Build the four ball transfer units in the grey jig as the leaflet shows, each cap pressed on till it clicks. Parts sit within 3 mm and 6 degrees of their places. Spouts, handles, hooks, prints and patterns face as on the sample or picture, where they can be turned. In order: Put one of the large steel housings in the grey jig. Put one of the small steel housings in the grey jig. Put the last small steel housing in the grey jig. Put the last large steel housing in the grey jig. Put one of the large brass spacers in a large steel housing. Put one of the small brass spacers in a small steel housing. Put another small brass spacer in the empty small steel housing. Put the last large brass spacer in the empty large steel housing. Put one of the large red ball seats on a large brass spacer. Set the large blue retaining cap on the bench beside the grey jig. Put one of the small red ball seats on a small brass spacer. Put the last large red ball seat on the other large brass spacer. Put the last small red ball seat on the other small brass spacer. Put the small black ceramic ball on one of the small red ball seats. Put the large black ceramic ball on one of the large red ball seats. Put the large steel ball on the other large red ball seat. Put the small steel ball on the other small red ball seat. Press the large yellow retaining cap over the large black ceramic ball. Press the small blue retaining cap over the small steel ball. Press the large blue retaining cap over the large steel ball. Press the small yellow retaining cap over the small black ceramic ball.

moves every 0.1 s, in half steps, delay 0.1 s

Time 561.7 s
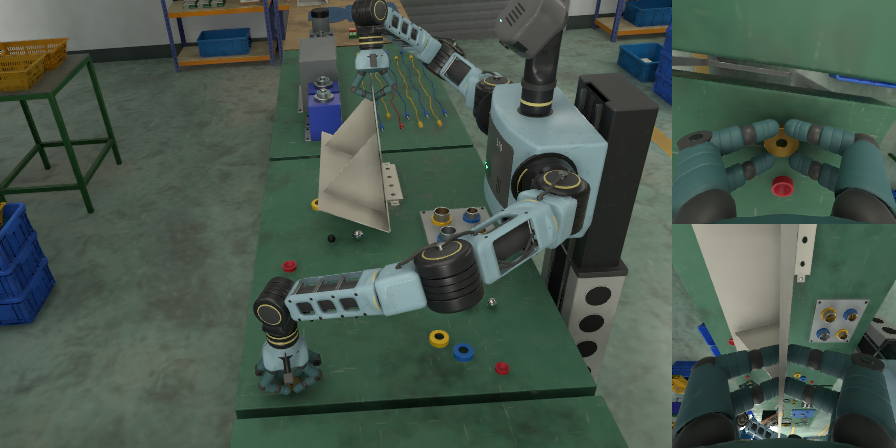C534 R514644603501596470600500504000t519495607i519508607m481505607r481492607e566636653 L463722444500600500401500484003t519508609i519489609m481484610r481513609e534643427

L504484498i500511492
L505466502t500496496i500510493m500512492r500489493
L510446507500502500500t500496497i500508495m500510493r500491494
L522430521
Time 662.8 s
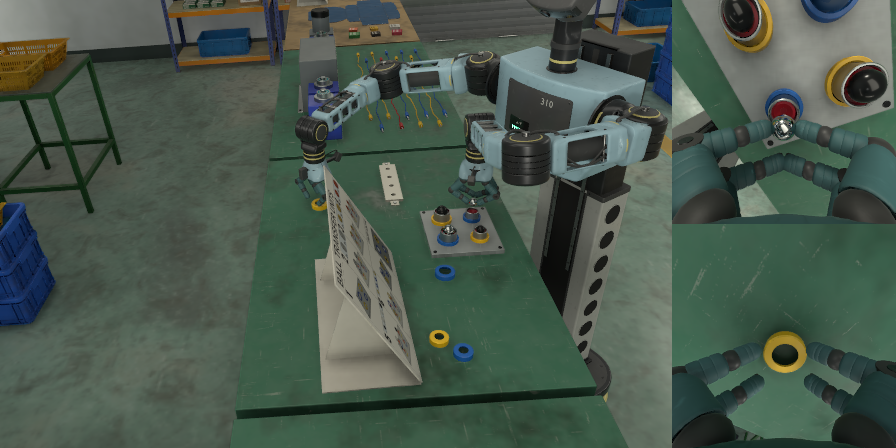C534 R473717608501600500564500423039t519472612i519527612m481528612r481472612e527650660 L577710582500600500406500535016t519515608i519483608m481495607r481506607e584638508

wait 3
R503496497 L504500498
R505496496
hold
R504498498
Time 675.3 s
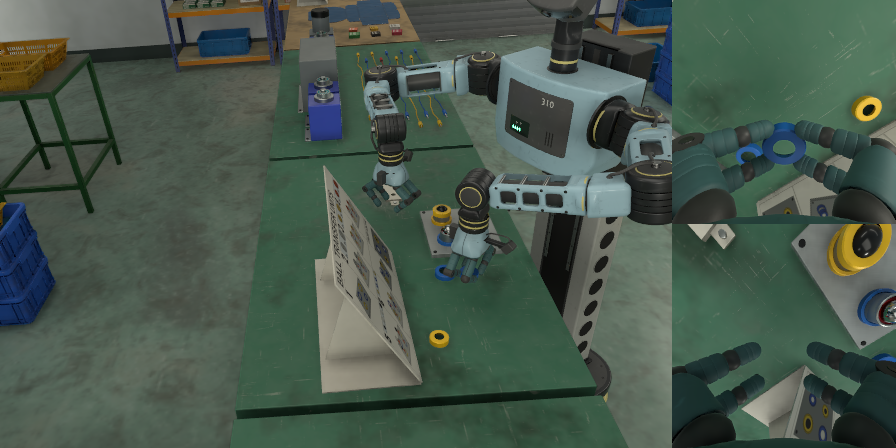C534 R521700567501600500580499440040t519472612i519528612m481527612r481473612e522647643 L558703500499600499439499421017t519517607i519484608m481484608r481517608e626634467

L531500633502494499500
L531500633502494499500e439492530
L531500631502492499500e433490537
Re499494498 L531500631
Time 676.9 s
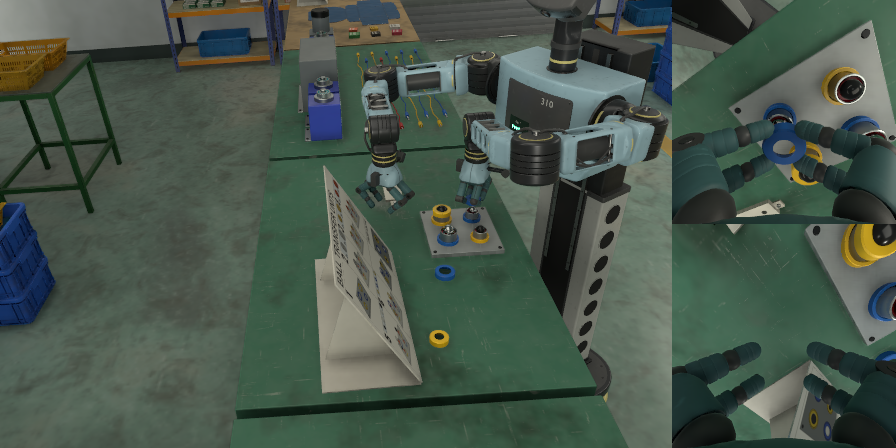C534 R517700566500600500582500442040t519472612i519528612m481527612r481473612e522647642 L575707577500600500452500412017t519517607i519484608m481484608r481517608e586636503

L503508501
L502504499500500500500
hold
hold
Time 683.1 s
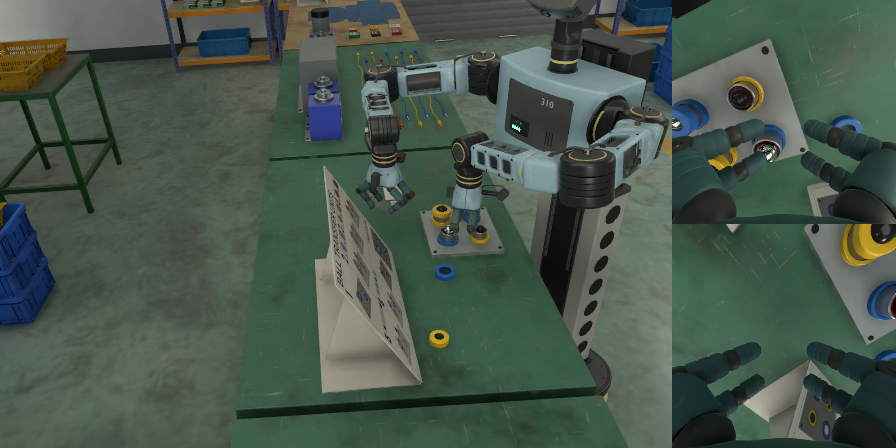C534 R518700566500600500582500442040t519472612i519528612m481527612r481473612e522647642 L563705543500600501469501405033t519525609i519475610m481475609r481525610e603634481

R512502488 L458498374498486501500
R523504474 L461500375498486501500
R534508458 L461500375498484501500
R543512445 L461500375498484501500
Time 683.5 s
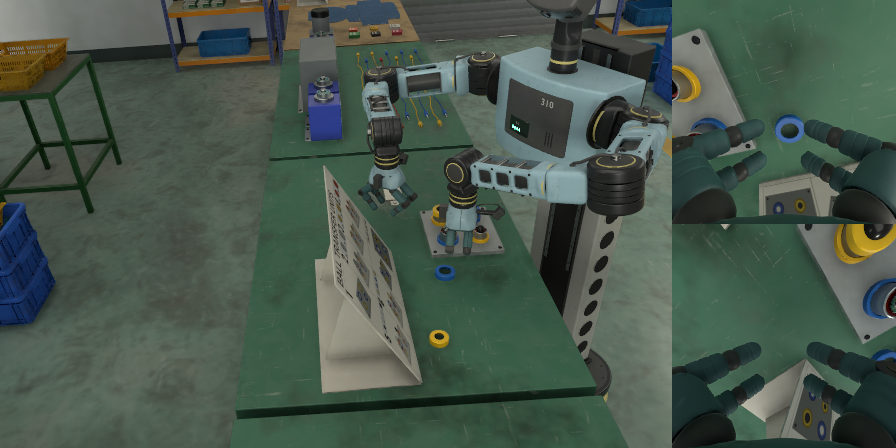C534 R520701563500600500582500442040t519472612i519528612m481527612r481473612e522647640 L556705522500600501477501403033t519525609i519475610m481475609r481525610e613634474

R551514438 L458500374498486501500
R552514435 L458500374498486501500
R553514437 L459502376498486501500
R551514438 L459506376498486501500
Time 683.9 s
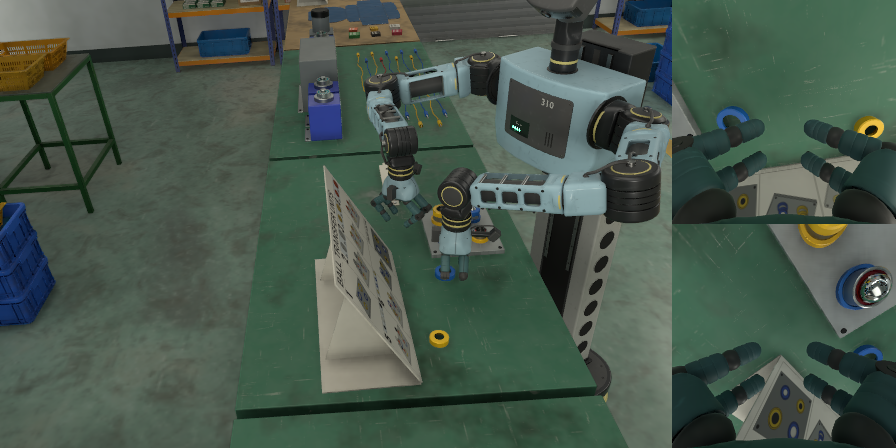C534 R527703553500600500582500442040t519472612i519528612m481527612r481473612e522649630 L549705501500600501485501401033t519525609i519475610m481475609r481525610e618635470

R553514437 L458512378498486501500
R551514438498502501500e515504432 L461520384498486501500
R551516438 L464530396498486501500
R551516438 L472538418498486501500
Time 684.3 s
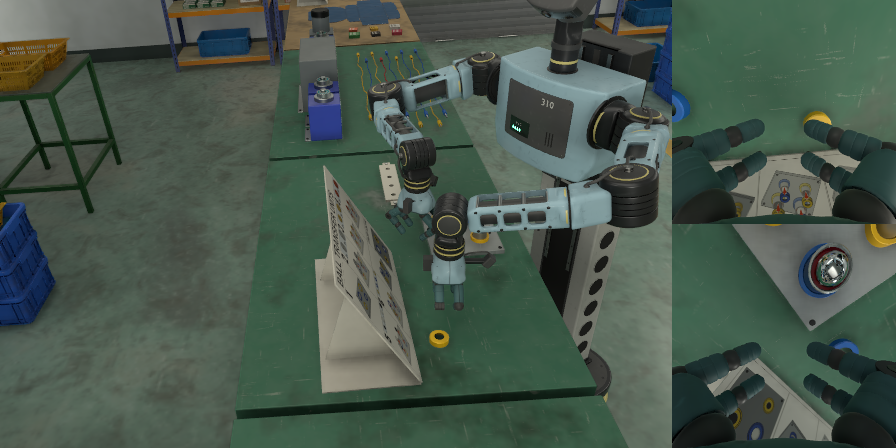C534 R536705542500600500581500442040t519472612i519528612m481527612r481473612e524650619 L542708480500600501493501400033t519525609i519475610m481475609r481525610e618638470

R551520438 L480546445498486501500
R551522438 L489542470496488502500
R550526440 L495534489496490502500
R544530447 L499522498
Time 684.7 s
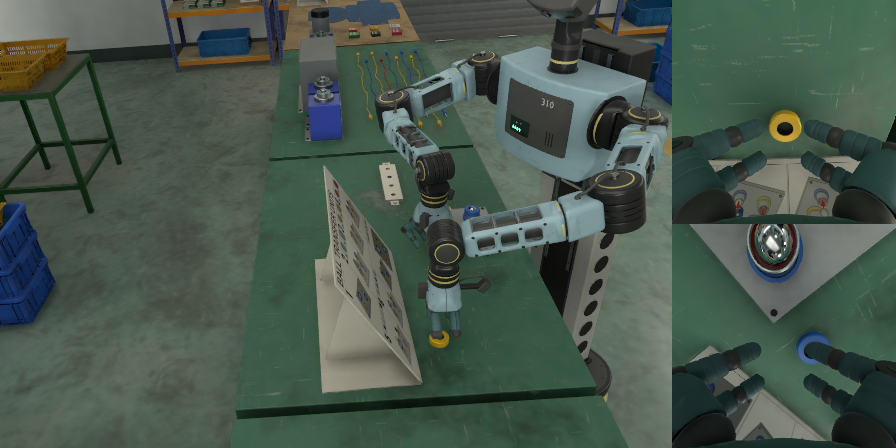C534 R544709531500600500581500441040t519472612i519528612m481527612r481473612e528652607 L539715470500600501501501400033t519525609i519475610m481475609r481525610e614642472

R536534458 L499512503498496501500
R524534471
R513528485
R505518496
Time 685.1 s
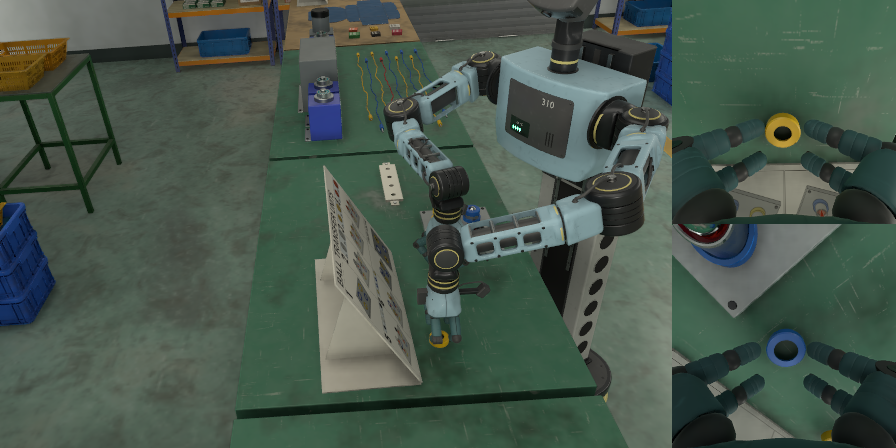C534 R549715524500600500581500441040t519472612i519528612m481527612r481473612e533655599 L539717470500600500503500400033t519525609i519475610m481475609r481525610e613643473

R503510501
R502504504500500500500
hold
hold
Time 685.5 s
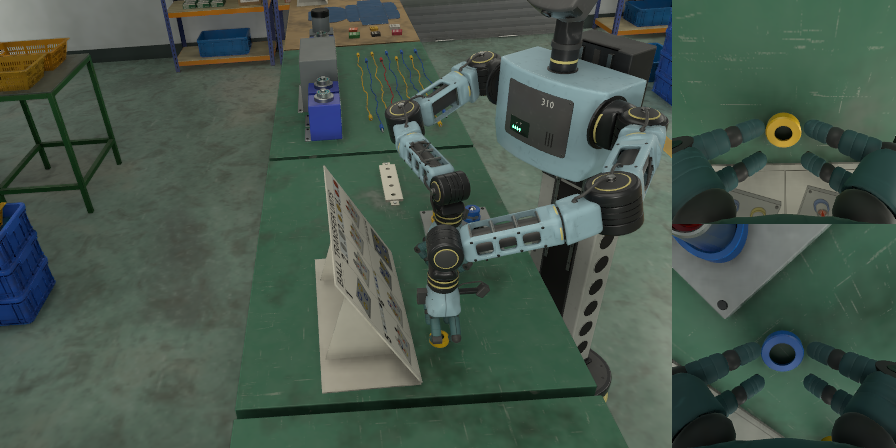C534 R550717523500600500581500441040t519472612i519528612m481527612r481473612e534656598 L539717470500600500503500400033t519525609i519475610m481475610r481525610e613643473

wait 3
R498498505 L501498506
hold
hold
R500500504
R502500504
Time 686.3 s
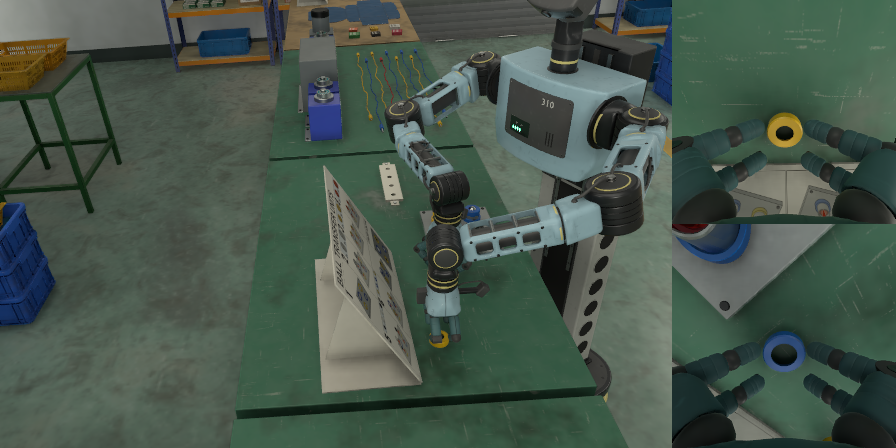C534 R549717524500600500581500441040t519472612i519528612m481527612r481473612e534656598 L538717471500600500503500400033t519525609i519475610m481475609r481525610e613643473

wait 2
R502504504
R502512505
R502520505
R502524504
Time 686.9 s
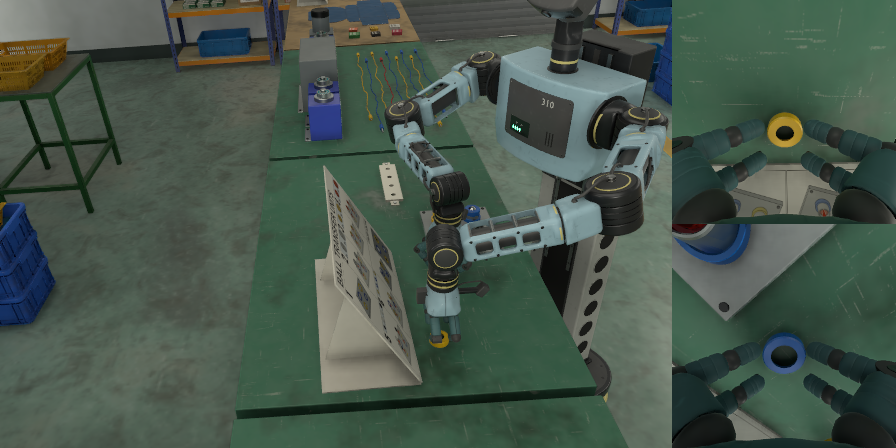C534 R549718524500600500581500441040t519472612i519528612m481527612r481473612e534656598 L539717471500600500503500400033t519525609i519475610m481475609r481525610e613643473

R502524504
R501520502t500503498i500497498m500497498r500503498
R501514502
R501510502t500503498i500497498m500497498r500503498
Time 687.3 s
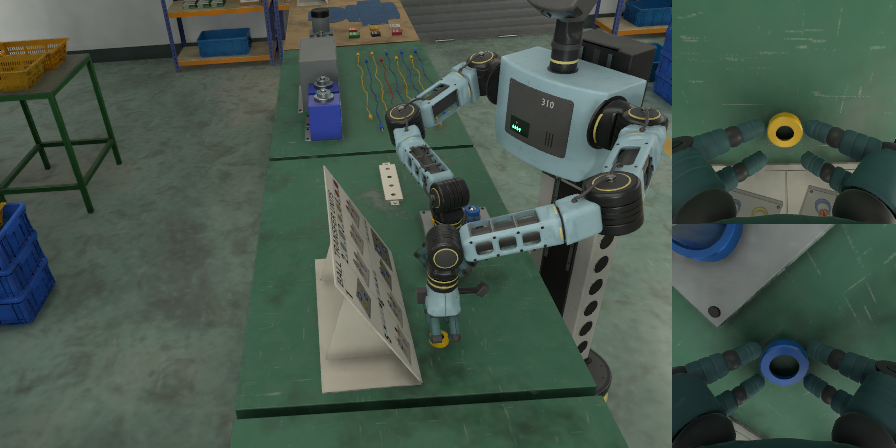C534 R550722524500600500581500441039t519473612i519528612m481527611r481473611e534658599 L538717471500600500503500400033t519525609i519475610m481475609r481525610e613643473

Rt500503499i500497498m500497499r500503499
Rt500503499m500497499r500503499
Rt500499500i500500499m500499500r500500499
Rt500503498i500494498m500494497r500506497
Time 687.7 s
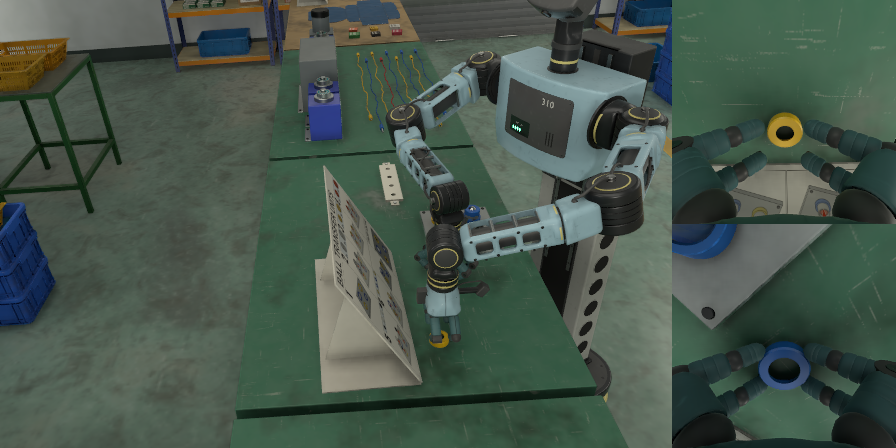C534 R550723524500600500581500441032t519476610i519525610m481524609r481476609e534659598 L539717471500600500503500400033t519525609i519475610m481475609r481525610e613643473

Rt500507496i500488494m500488493r500511494
Rt500510494i500485491m500485490r500515491
Ri500486492m500487492r500514492
Ri500487493
Rt500507496
hold
R502492504
R502482504e496486500
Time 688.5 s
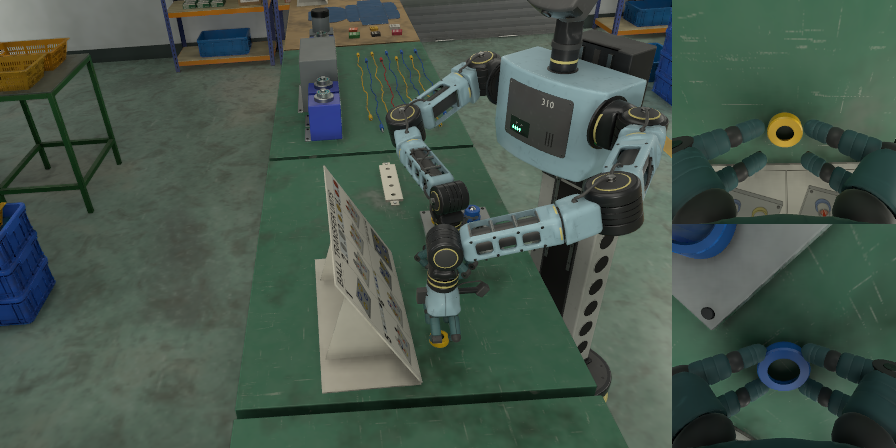C534 R550723524500600500581500441028t519478608i519522609m481521608r481478608e534659598 L539717471500600500503500400033t519525609i519475610m481475609r481525610e613643473

R500464504
R501446506
R505426520
R508412542
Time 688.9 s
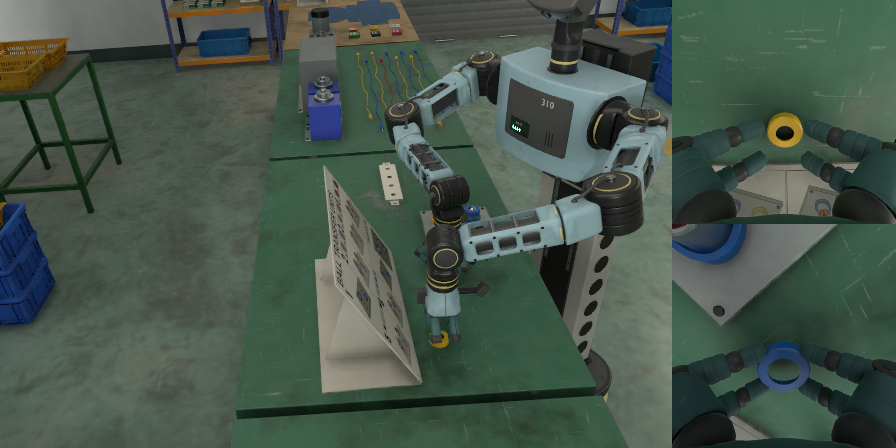C534 R550719524500600500581500441028t519478608i519522609m481521608r481478608e533656599 L538717471500600500503500400033t519525609i519475610m481475609r481525610e613643473

R515416572
R520438598
R523464615
R523486615e468496589
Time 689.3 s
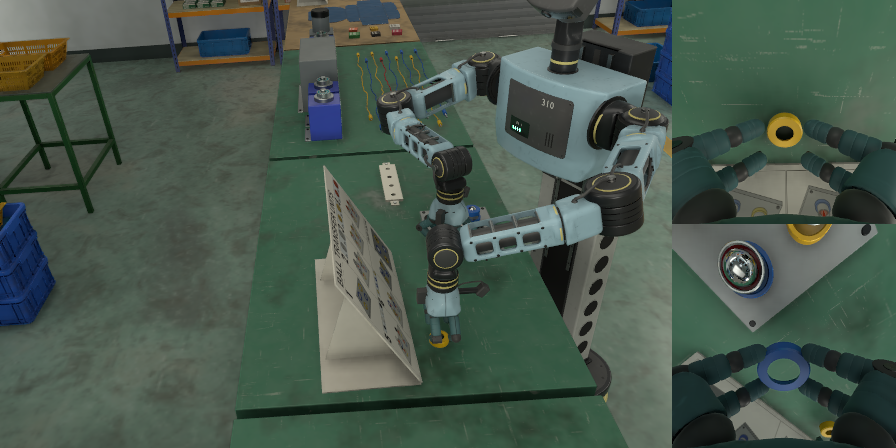C534 R552705533500600499581500441028t519478608i519522609m481521608r481478608e528651607 L539717471500600500503500400033t519525609i519475610m481475609r481525610e613643473

R520500603
R518508584502498499500
R514512560
R509514535
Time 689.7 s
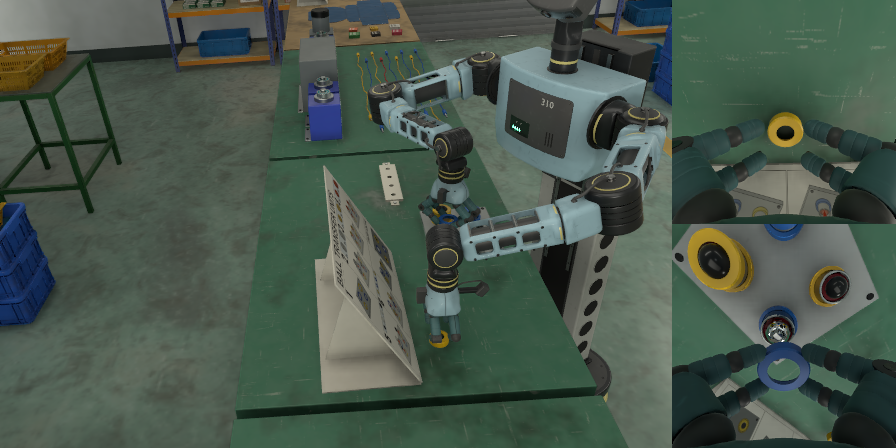C534 R555704550499600499581500442028t519478608i519522609m481521608r481478608e523651620 L538717471500600500503500400033t519525609i519475610m481475609r481525610e613643473

R505514515
hold
R501506502
hold
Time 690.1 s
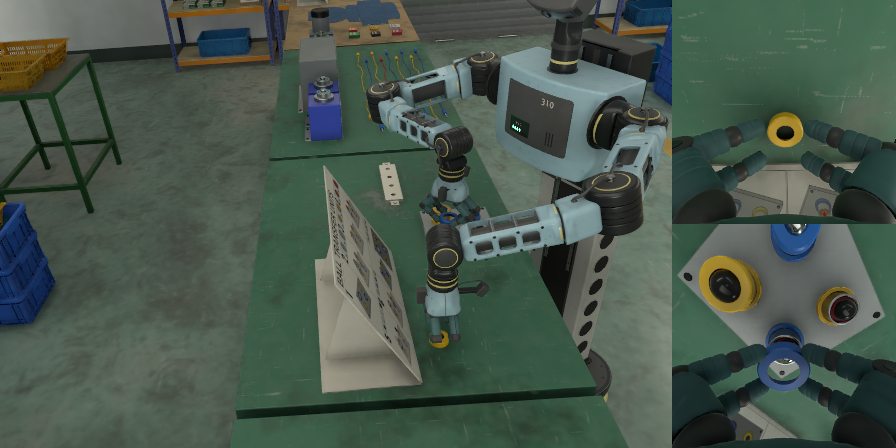C534 R556706554500600500581500442028t519478608i519522609m481521608r481478608e523652624 L538717471500600500503500400033t519525609i519475610m481475609r481525610e613643473

hold
hold
R502512499t500509495i500484490m500485491r500515490 L503506501
R502522499t500515490i500477482m500478483r500522482 L502516499
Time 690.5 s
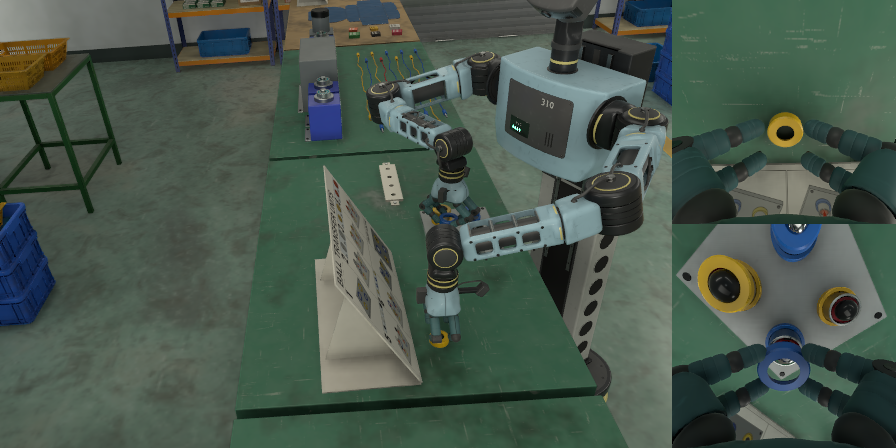C534 R556707554500600500582500442028t519478608i519522609m481521608r481478608e523652624 L538717471500600500503500400033t519525609i519475610m481475609r481525610e613643473

R502530499t500515489i500476481m500478482r500523481 L502526499
R502530499 L501528502
R500526500 L501520502
R503522501
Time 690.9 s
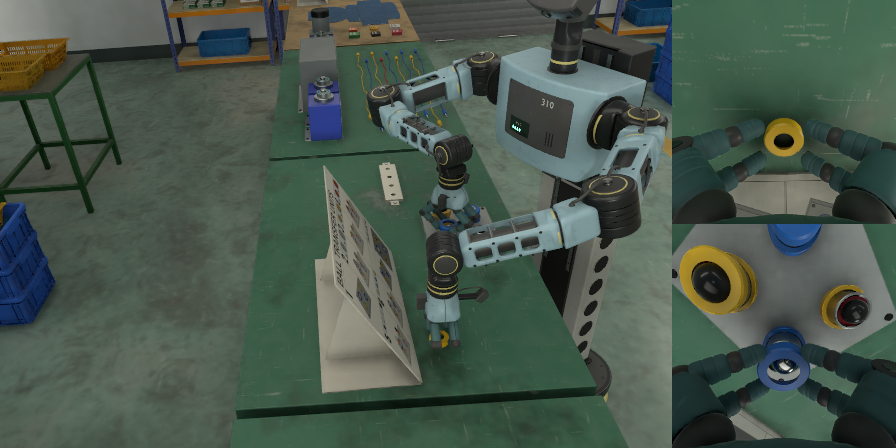C534 R556711554500600500582500442027t519478608i519522609m481520608r481479608e524654623 L538721470500600500503500400033t519525609i519475610m481475609r481525610e613645473

R501516502
R501514502
R501514502
R501516502
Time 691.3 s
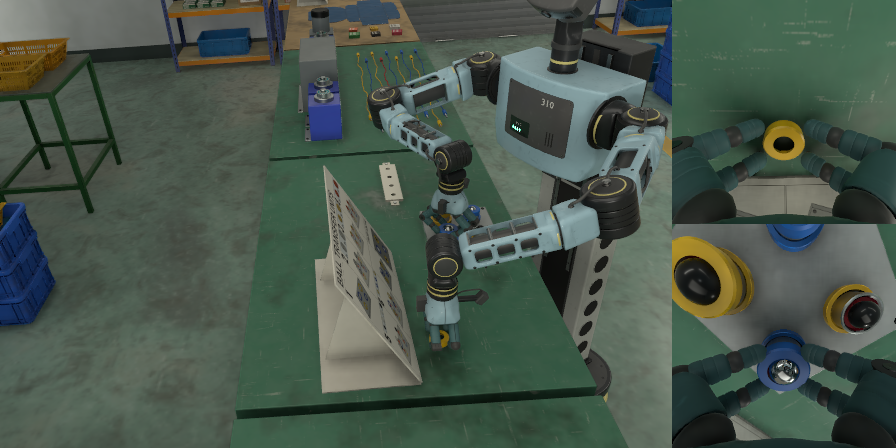C534 R556714554500600500582500442027t519478607i519522608m481520608r481479608e524656623 L539722470500600500503500400033t519525609i519475610m481475609r481525610e612645474

R501522502
R501528502
R501530502
R501532502
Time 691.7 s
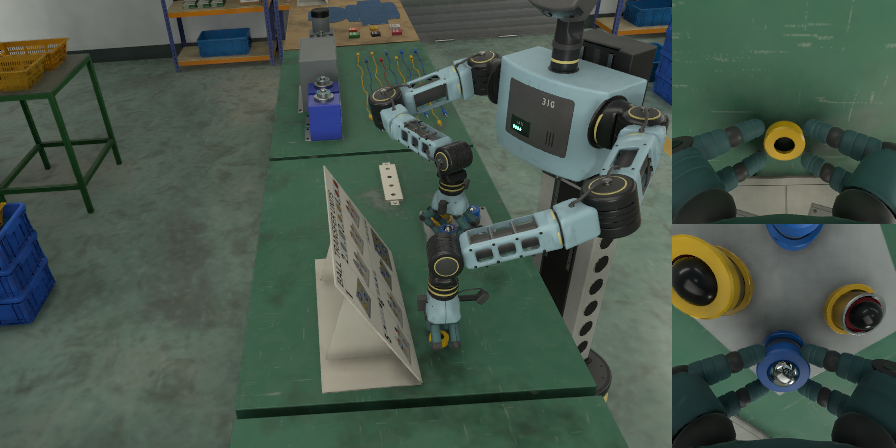C534 R556715554499600499582500442027t519478607i519521608m481520607r481479607e524656623 L539722471500600500503500400033t519525609i519475610m481475609r481525610e612645474

hold
R500528504
R500518504 L498500501
R500508504
R500498504
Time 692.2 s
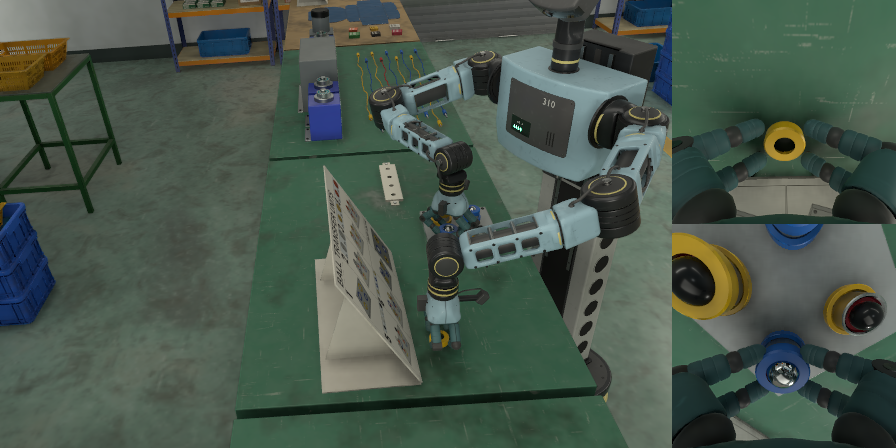C534 R556715554500600499582500442027t519478607i519521607m481520606r481479607e524656623 L539722471500600500503500400033t519525609i519475610m481475609r481525610e612646474

R500492504
R499490503
R501490502
hold
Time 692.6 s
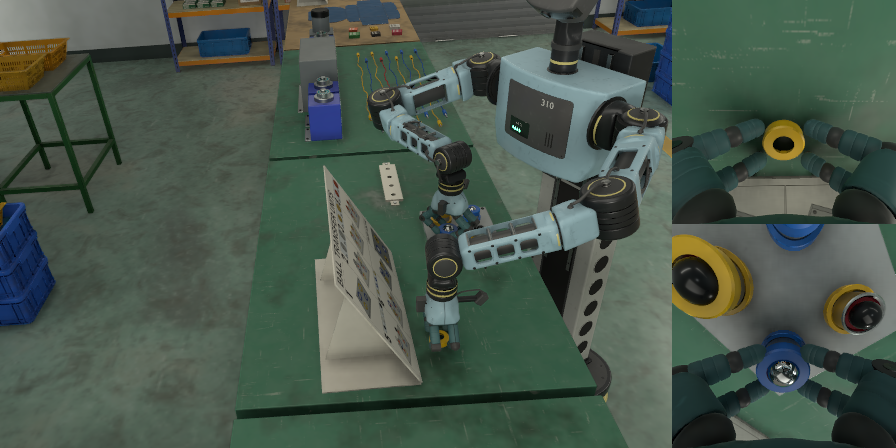C534 R556715554500600500582500442027t519478607i519521608m481520607r481479607e524656623 L538722470500600500503500400033t519525609i519475610m481475609r481525610e612646474

hold
hold
hold
R501498502t500513491i500480485m500481485r500520485 L502504504t500495500i500504500m500505500r500496500
R501500502t500510495i500485491m500486491r500515491 L502508504
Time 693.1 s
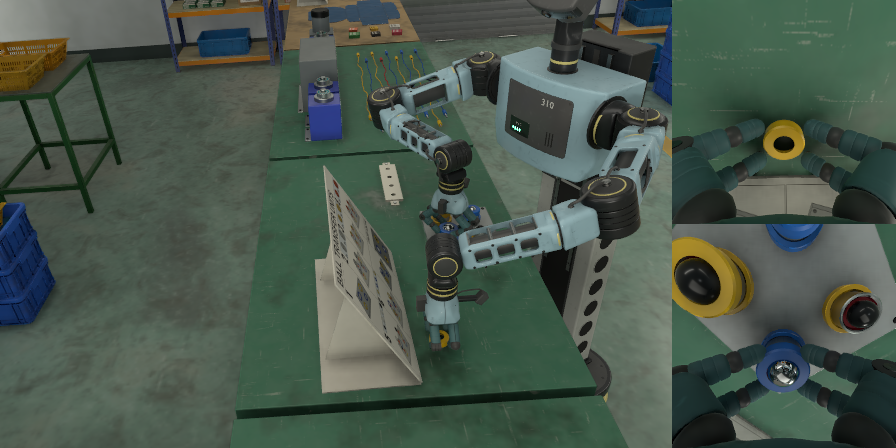C534 R556714554500600500582500442027t519478607i519521608m481520607r481479607e524656623 L538722470500600500503500400033t519525609i519475610m481476610r481525610e612645474

R501502502t500503498i500494497m500495497r500505497 Lt500495500i500505500m500505500r500494500
R499504503t500499500i500501500m500501500r500499500 L501504502t500495500i500506500m500505500r500494500
Rt500498501i500502500m500502500r500498500 Lt500495500i500506500m500503500r500494500
Rt500498502i500502501m500503501r500498501 Lt500500499i500503499m500500499r500500499
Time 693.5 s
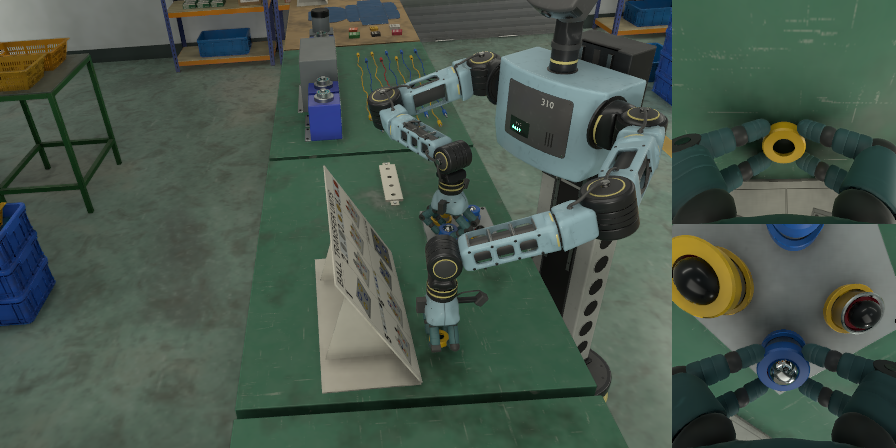C534 R556714554500600500582500442031t519476608i519524609m481522608r481477608e524656623 L538723471500600500503500400021t519518609i519481610m481481610r481519610e612646474

R501500502t500496504i500503503m500505503r500497503 Lt500497497i500505496m500506496r500494496
Rt500496504i500504503m500505504r500496504 Lt500494495i500510492m500512492r500489492
Ri500504503m500505504r500496504 Lt500493496i500510493
Rt500500501i500502502m500502502r500498502 Lm500510494
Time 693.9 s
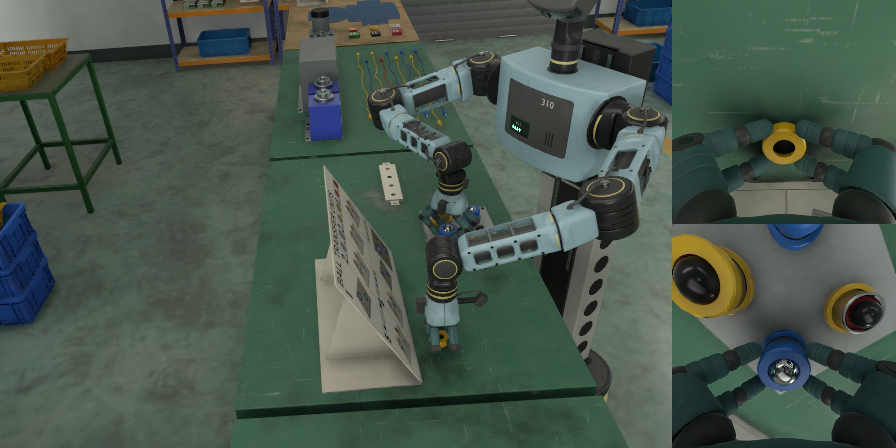C534 R556715554500600500581500442038t519472612i519527611m481527611r481473611e524656623 L538723471500600500503500400017t519517608i519483608m481483608r481517609e612646474

Rt500501499i500501500 Lm500509495
Ri500499500
Li500508495
Rr500501499
R503500501
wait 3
R501490502 L503488501500504500500
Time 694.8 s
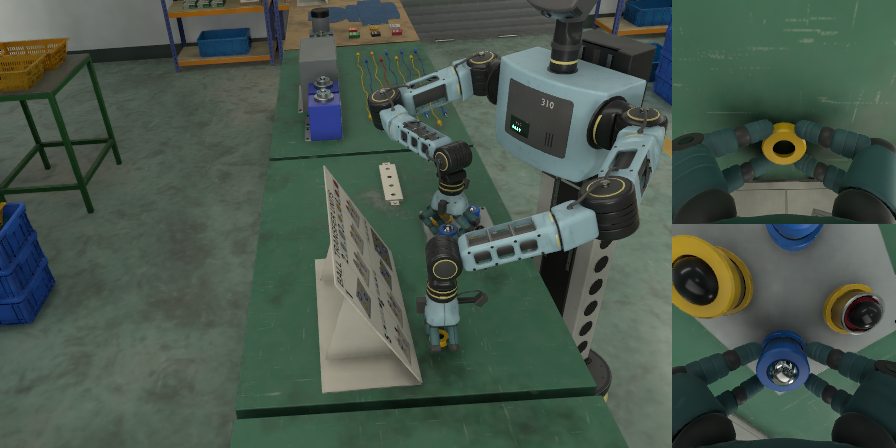C534 R556715554500600500582500442038t519473611i519527612m481528612r481473611e524656623 L538723471500600500503500400017t519516608i519483608m481483608r481517608e612646474

R499476503 L503474503500508500500
R490458502 L503454507500512500500e503474497
R476444506 L507436516500516500500
R455442507 L517422538500520500500
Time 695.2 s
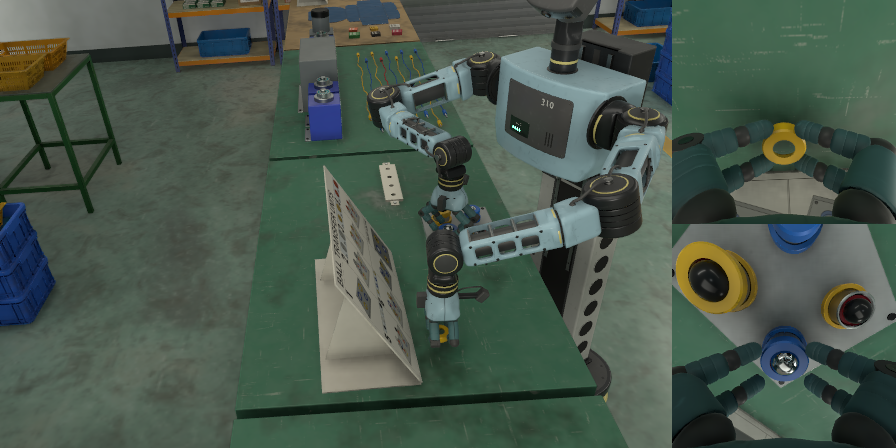C534 R555710554500600500581500442038t519473611i519527612m481528612r481473611e524655623 L539719471500600500499500400017t519516608i519483608m481483608r481517608e613644473

R435448512 L529418564499520498500
R420462512 L541430591501520497500i500510494m500510494r500489493
R412472514e494476531 L550446611501520497500t500493496i500511493m500512493r500487491
R408482515 L556466624502522499500i500512492m500513492r500486490
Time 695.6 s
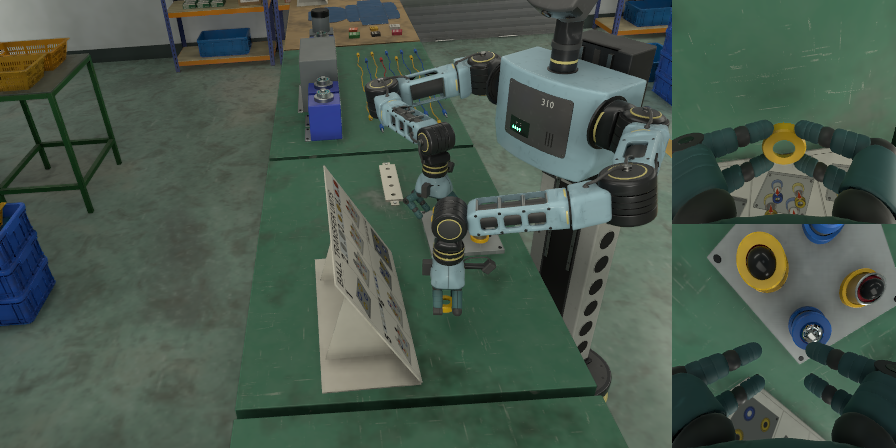C534 R544702555500600500582500442038t519473611i519527612m481528612r481473611e522650628 L543707481500600500487500401017t519516608i519483608m481483608r481517608e617637471

R408486515 L558478629502522499500
R414492513500500500500 L558488629502520499500
R422496511 L559496631501520497500r500487491
R439498510 L559500631501520497500e479488512
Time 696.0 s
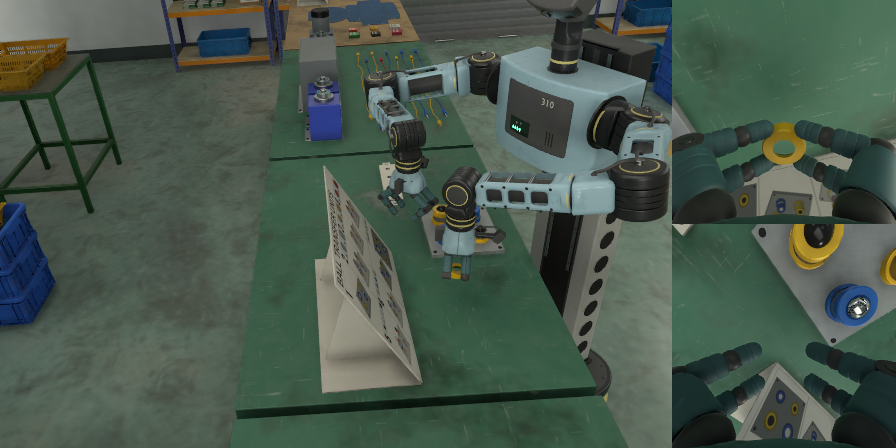C534 R528700558501600500582499442038t519473611i519527612m481528612r481473611e522648634 L554703505500600500474500403017t519516608i519484608m481483608r481517608e620634469

R458498508 L560500633502522499500e472490515
R478498505 L560500633502522499500
L562500632502522499500
L561502630502520499500
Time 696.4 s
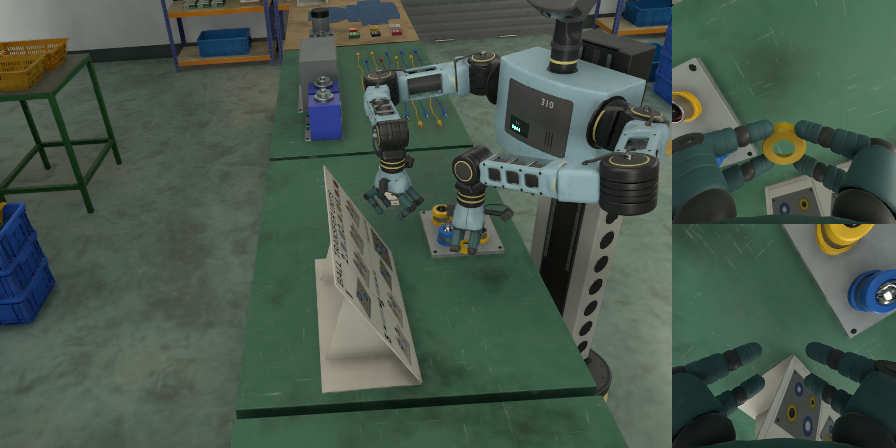C534 R522700558501600500582499442038t519473611i519527612m481528612r481473611e522647635 L562703524500600499464499407017t519516608i519484608m481483608r481517608e617633471

L558504629502520499500
L554508620502522499500
L549512609502522499500
L540516587502522499500
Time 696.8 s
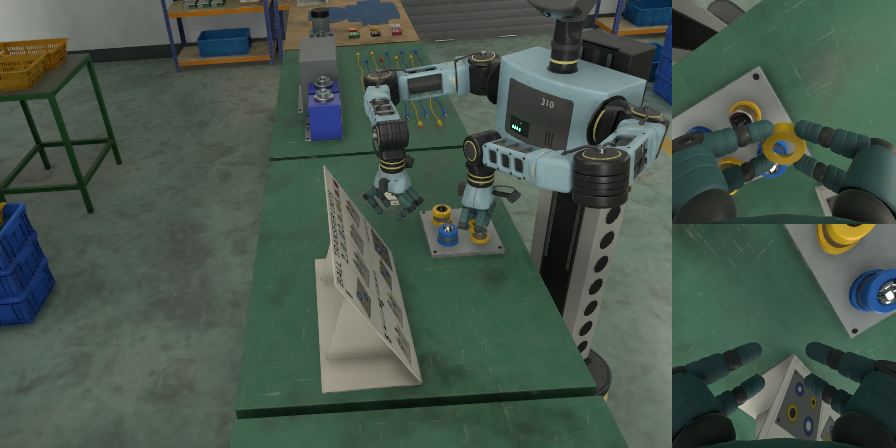C534 R522700559501600500582500442038t519473611i519527612m481528612r481473611e522647635 L571704544500600499453499412017t519516608i519484608m481483608r481517608e607632477

L530520566502520499500
L519520537502516499500
L511518519502512499500t500495497i500508495m500509495r500491494
L505512506m500508495
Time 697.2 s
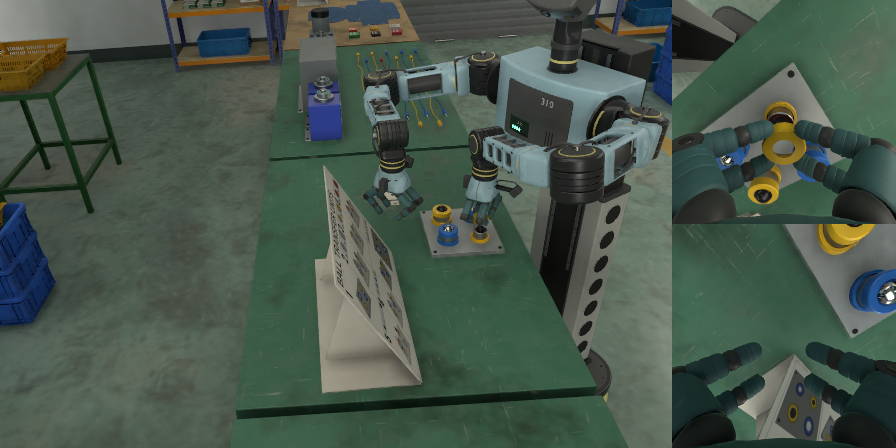C534 R522700559500600500582500442038t519473611i519527612m481528612r481473611e522647635 L576707554500600500444500417017t519516608i519483608m481483608r481517608e600634484

L503508501t500495498
hold
hold
L503500501
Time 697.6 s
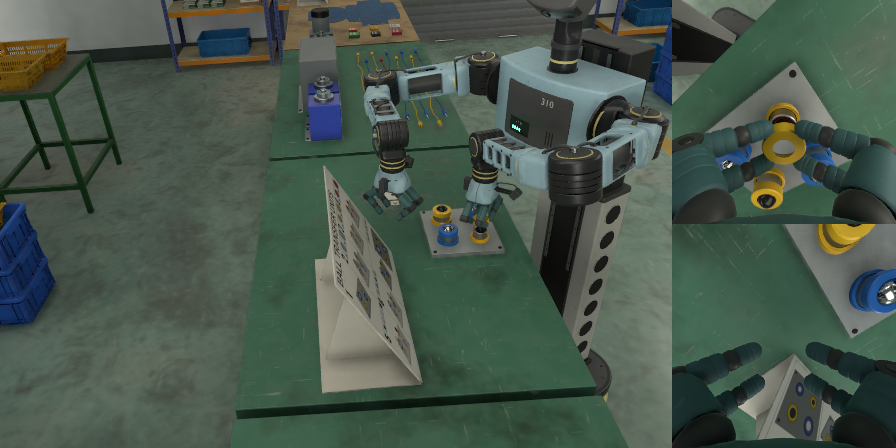C534 R522700559500600500582500442038t519473611i519527612m481528612r481473611e522647635 L576708555500600500442500419017t519516608i519483608m481483608r481517608e599635484

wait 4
R502498499 L502500499
L503500497
R504498498
hold
L503500501
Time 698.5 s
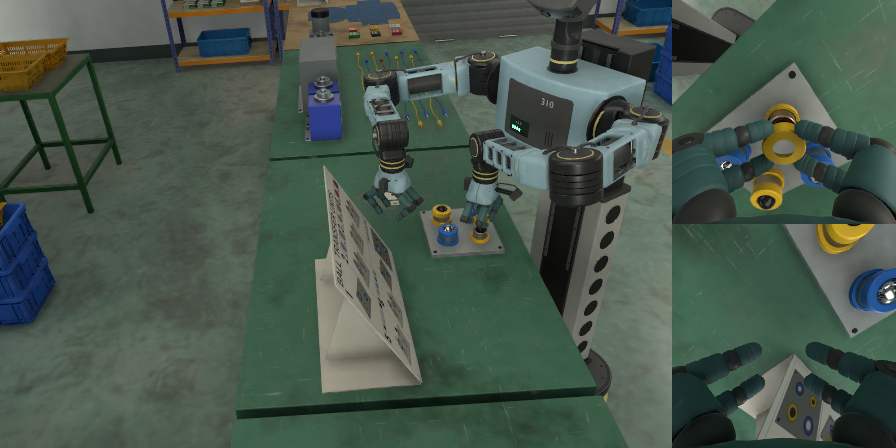C534 R522700558500600500581500442038t519473611i519527612m481528612r481473611e522647635 L576708554500600500442500419017t519516608i519483608m481483608r481517608e599635484

hold
hold
L502508504t500492494i500513491m500513491r500486490
L502518505t500490492i500516488m500517488r500483487
L504526505r500483486e492506510
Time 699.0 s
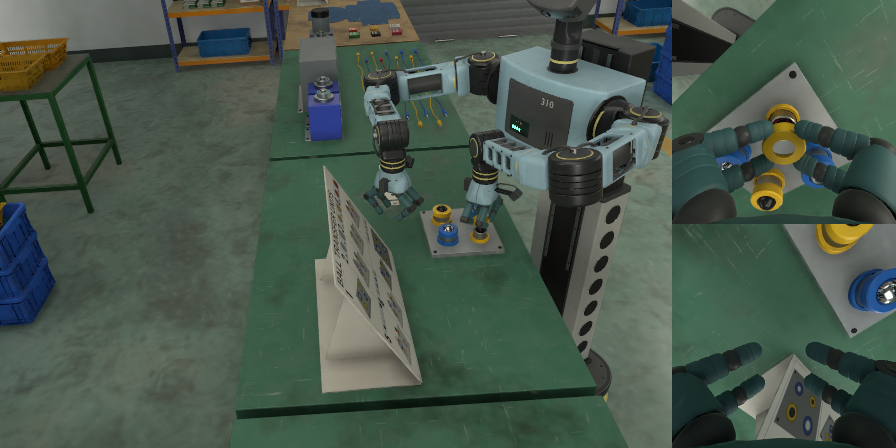C534 R522700558500600500582500442038t519473611i519527612m481528612r481473611e522647635 L576709555500600500442500419017t519516608i519483608m481483608r481517608e599636484

L503526503m500517487e495508504
L503522501t500490493i500517488e498506501
L502518499
L502514499
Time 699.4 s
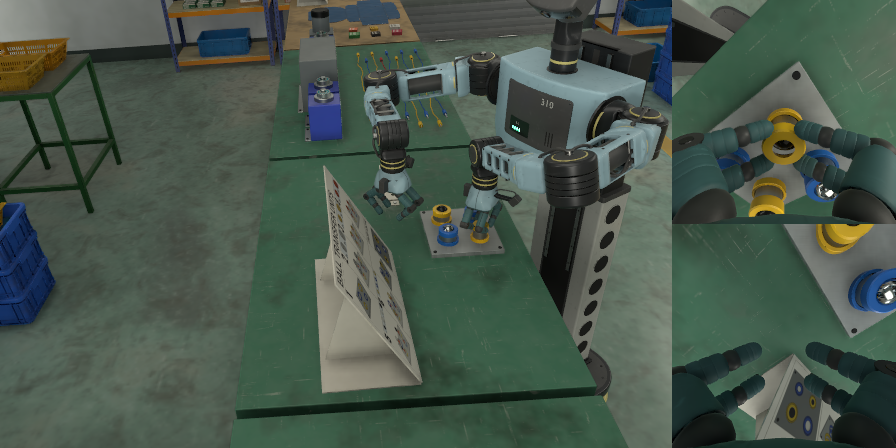C534 R522700558500600500582500442038t519473611i519527612m481528612r481473611e522648635 L576713555501600500442500419016t519516607i519483608m481483608r481516608e598637485

L500512500
L503514501
L503520501t500488492i500519485m500519485r500481485
L503520501t500490493i500517487m500517487r500483487
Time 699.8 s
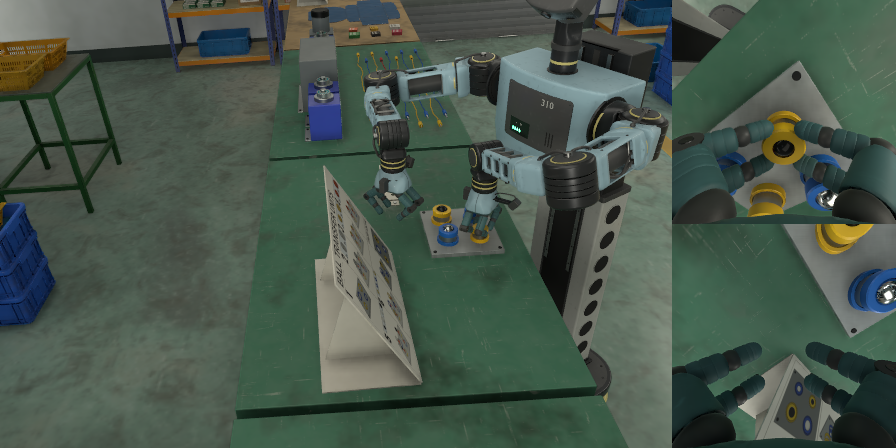C534 R522700558500600500582500442038t519473611i519527612m481528612r481473611e522648635 L576715555500600500442500419016t519516607i519483608m481483608r481516608e598638485

L503524501t500488492i500519485m500519485r500481485
L503524501t500487490i500521482m500521482r500479482
L503528501t500485488i500522479m500522479r500478479
Lr500478480
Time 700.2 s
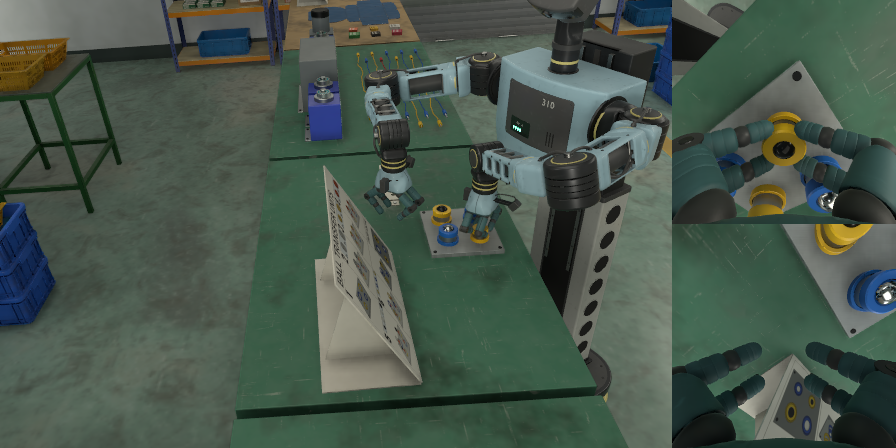C534 R522700558500600500582500442038t519473611i519527612m481528612r481473611e522648635 L576716555500600500442500419016t519516607i519484607m481483607r481517607e598638485

L502526499i500522480m500522480
L502516499
L502506499500500500500
L503496501
R500498500 L503488501
L503488501
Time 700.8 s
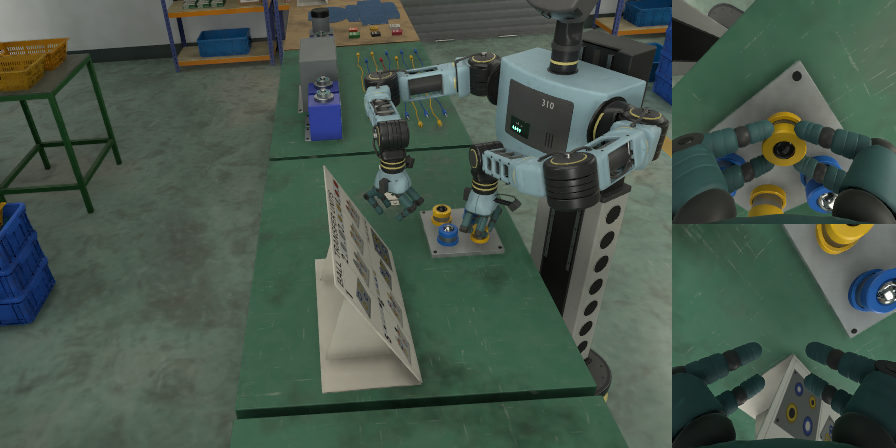C534 R522700558500600500582500442038t519473611i519527612m481528612r481473611e522648635 L576716555500600500442500419016t519516607i519484607m481483607r481517607e598639485

L503488501t500486490i500521482m500521482r500479482
Lt500488491i500519484m500519484r500481484
Lt500490493i500516487m500517487r500483487
hold
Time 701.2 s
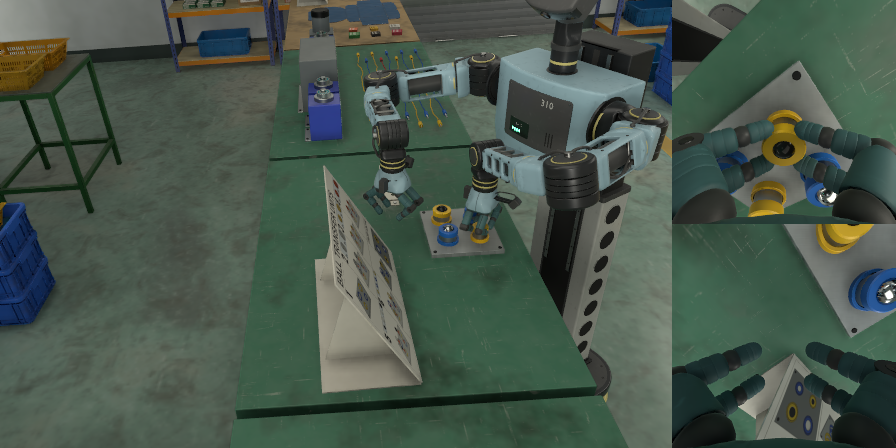C534 R522700558500600500581500442038t519473611i519527612m481528612r481473611e522648635 L576715555500600500442500419016t519516607i519484608m481483608r481517607e598638485

hold
L502502499t500491495i500514490m500515490r500485490
L503504501t500494496i500511493m500511493r500489493
L503506501t500498499i500504498m500504498r500496498
Lt500501500i500499500m500499500r500501500
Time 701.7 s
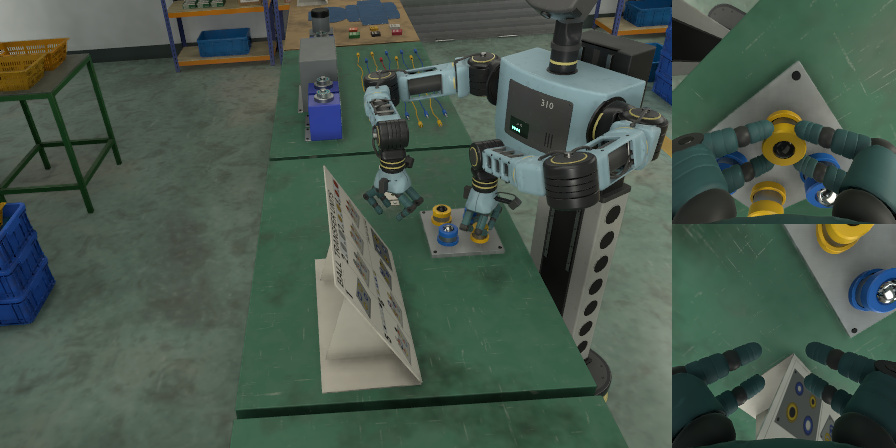C534 R522700558500600500582500442038t519473611i519527612m481528612r481473611e522648635 L576715555500600500442500419017t519516607i519484608m481483608r481517608e598638485

Lt500503500i500497500m500497500r500503500
Lt500505500i500495500m500495500r500504500
L502500499m500496499r500503499
Lr500503499
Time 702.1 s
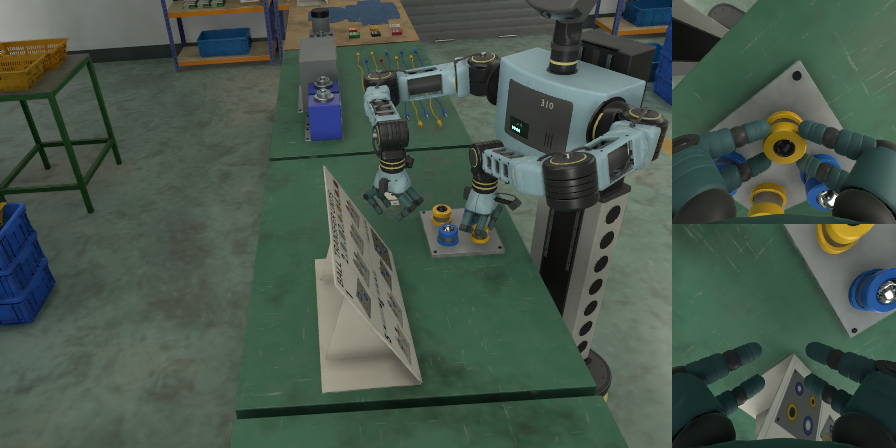C534 R522700558500600500582500442038t519473611i519527612m481528612r481473611e522648635 L576715555500600500442500419025t519521607i519480608m481479608r481520608e598638485

hold
Lt500501501i500498500m500499501r500502501
Lt500501501m500499501
Lm500499501
L503494501498500501500t500501501i500499501r500501501
L503484501
L503466501
